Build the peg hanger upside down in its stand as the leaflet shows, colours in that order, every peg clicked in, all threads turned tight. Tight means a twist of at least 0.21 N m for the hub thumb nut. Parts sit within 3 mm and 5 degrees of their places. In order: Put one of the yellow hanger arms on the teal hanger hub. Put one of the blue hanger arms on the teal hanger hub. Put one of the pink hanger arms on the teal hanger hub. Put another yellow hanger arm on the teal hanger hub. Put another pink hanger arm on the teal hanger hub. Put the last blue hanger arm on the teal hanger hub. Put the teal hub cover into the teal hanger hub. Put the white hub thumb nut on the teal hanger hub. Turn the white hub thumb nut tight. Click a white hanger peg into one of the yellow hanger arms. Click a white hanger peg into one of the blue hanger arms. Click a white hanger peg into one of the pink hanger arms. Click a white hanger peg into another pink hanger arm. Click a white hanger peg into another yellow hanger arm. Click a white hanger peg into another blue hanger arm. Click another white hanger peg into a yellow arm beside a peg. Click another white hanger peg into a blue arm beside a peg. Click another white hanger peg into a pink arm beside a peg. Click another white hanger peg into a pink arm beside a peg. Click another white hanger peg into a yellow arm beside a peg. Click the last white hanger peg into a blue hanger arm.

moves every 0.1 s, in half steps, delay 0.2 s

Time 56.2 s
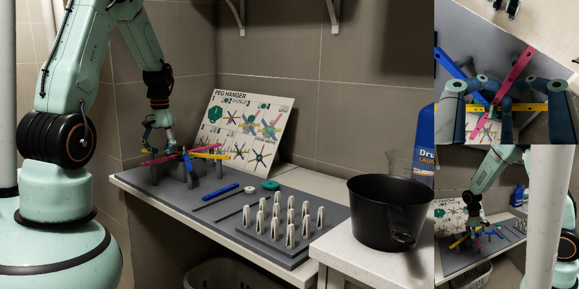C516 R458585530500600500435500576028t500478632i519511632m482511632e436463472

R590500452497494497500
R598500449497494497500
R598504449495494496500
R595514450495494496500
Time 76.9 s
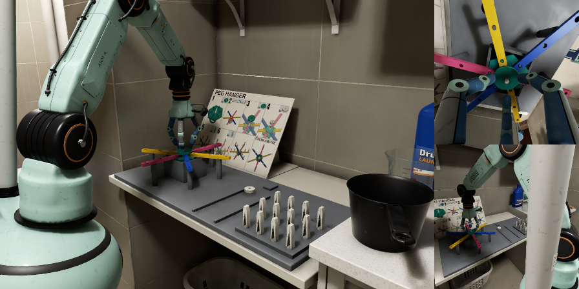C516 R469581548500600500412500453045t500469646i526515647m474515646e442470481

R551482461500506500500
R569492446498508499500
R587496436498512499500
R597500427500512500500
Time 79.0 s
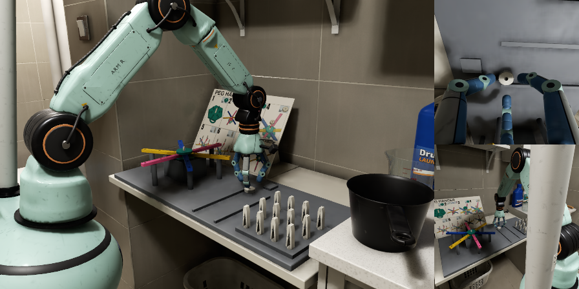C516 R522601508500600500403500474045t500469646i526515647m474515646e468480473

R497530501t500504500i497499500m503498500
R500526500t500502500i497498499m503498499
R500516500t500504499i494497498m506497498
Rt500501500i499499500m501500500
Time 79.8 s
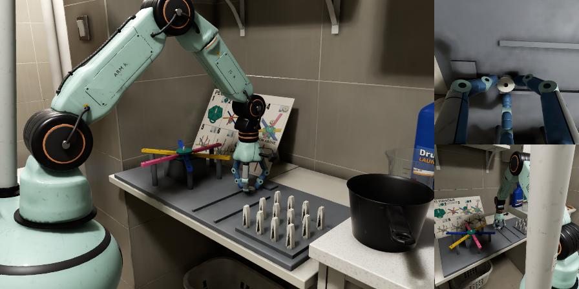C516 R521608508500600500403500474032t500475645i519511645m478513645e471483474

R501502498t500503500i497498499m506496499
R501486498t500501500i498499500m504497499
R502468501i500499500m503498499
R502458501500500500500t500501500i500499501m502499500
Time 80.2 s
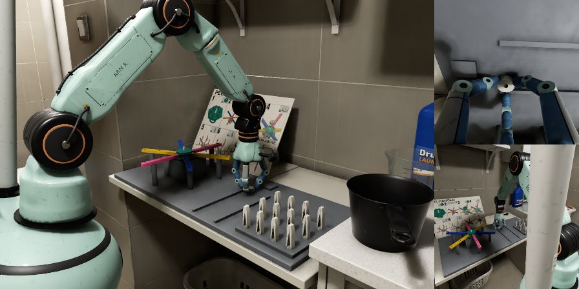C516 R521606508500600500403500474028t500476646i517511645m480511645e470483474

R500462500i501499500m499501501
Rt500500501m498501501
R501502498i501499500m500500501
R501512498
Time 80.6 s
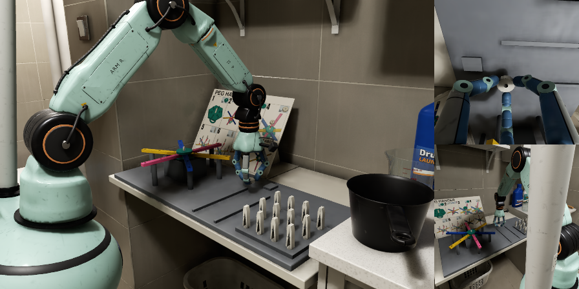C516 R522599508500600500403500474029t500476646i518511645m481511646e467479472

R500512500t500499500i503502501m498501501
R500508500t500497500i504503501m497502500
hold
R500500500m498501500
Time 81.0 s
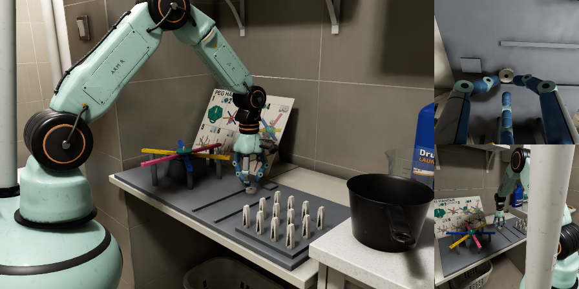C516 R522602508500600500403500474034t500474647i521512646m479512646e468480473

hold
R500500500
R503510497
R505524493500502500500
R505530493500504500500
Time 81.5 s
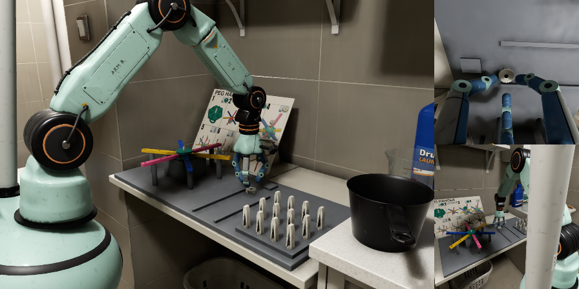C516 R522602508500600500403500474037t500473647i523513646m478513646e469481473

R503526497
R501516498
R501512498m499500501
R501510498500500500500
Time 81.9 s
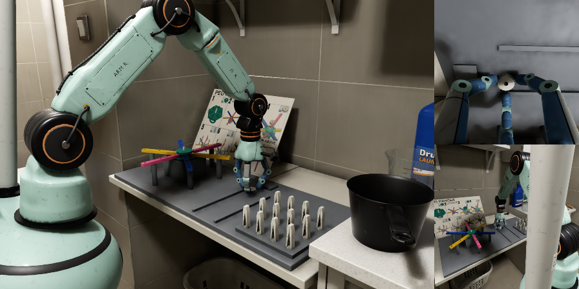C516 R523607507500600500403500476036t500473647i523513646m478513646e471483474

Rm498501502
R501510498
Rm498501503
hold
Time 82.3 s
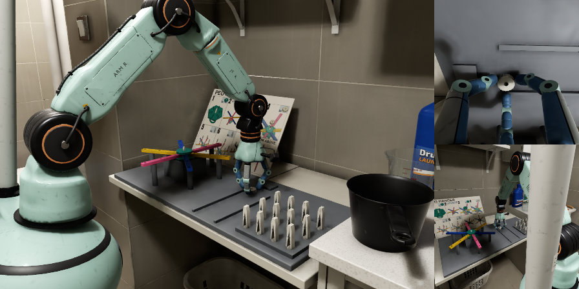C516 R523607507500600501403500476036t500473647i523513646m478513645e471483473

R500494500m497501503
R500474500500500500500
R500462500
R500462500498500499500m501500499
R500480500
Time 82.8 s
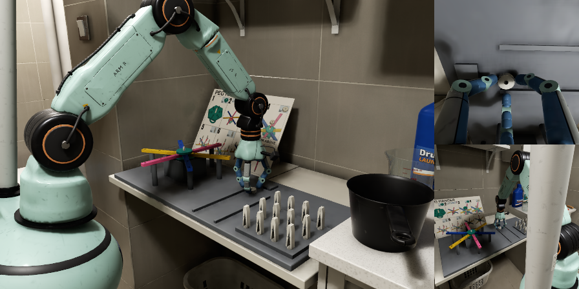C516 R523603507500600501403500476038t500473647i523513646m476514648e469480472

R502498501
R502510501
R500512500
R500508500
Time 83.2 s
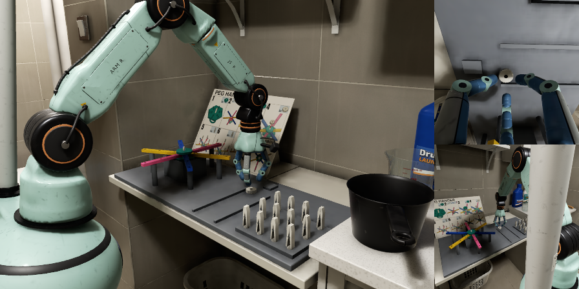C516 R523600507500600500403500476037t500473647i523513646m477513647e469480472

hold
hold
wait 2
R498514499
R498528499
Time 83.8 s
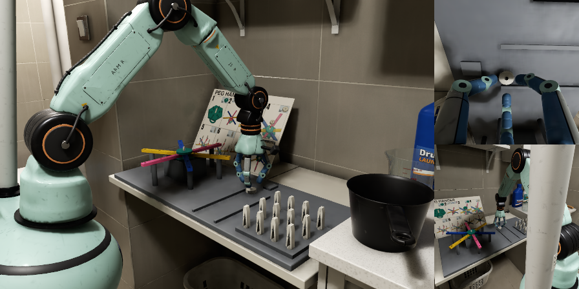C516 R523602507500600500403500476037t500473647i523513646m477513647e469480472

R500530500
R502522501
R500514500
R499512497
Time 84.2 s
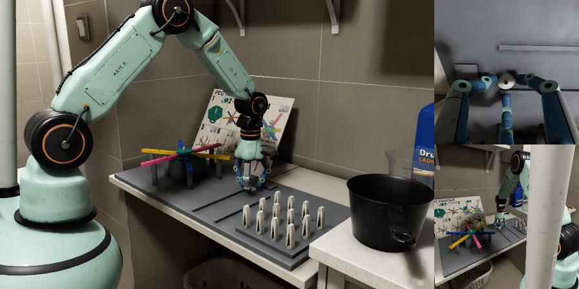C516 R523607507500600500403500476037t500473647i523513646m477514646e471483474

Rm499500501
hold
Rm499500502
hold
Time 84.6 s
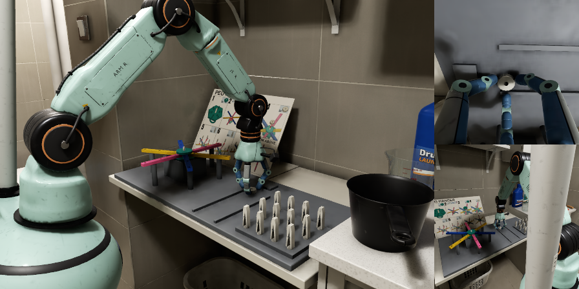C516 R522607507499600501403500476037t500473647i523513646m477513645e471483473

R501506498
R501488498
R500468500500500500500m499501502
R499460502
R500466500498500499500m501500499
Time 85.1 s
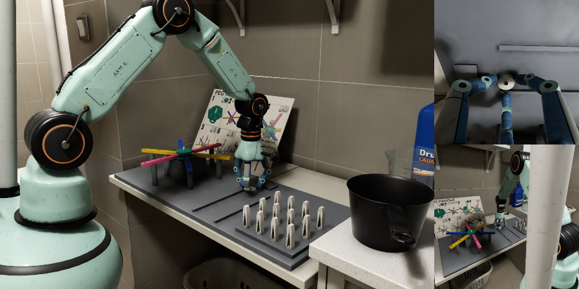C516 R523604507499600501403499476038t500473647i523513646m476513647e470481472

hold
R502502501
R500512500
R500512500
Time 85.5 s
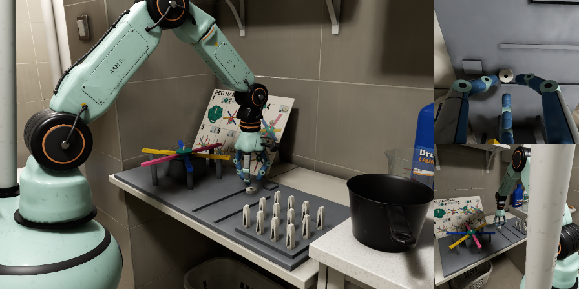C516 R523600507500600500403500476037t500473647i523513646m477513646e468480472

hold
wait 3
R500502500
hold
hold
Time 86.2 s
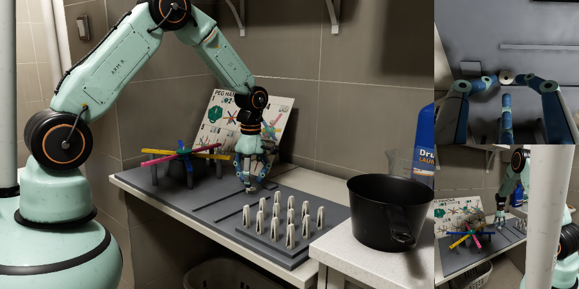C516 R523601507500600500403500476037t500473647i523513646m477513646e469480472

hold
R500514500
R500528500
R500530500
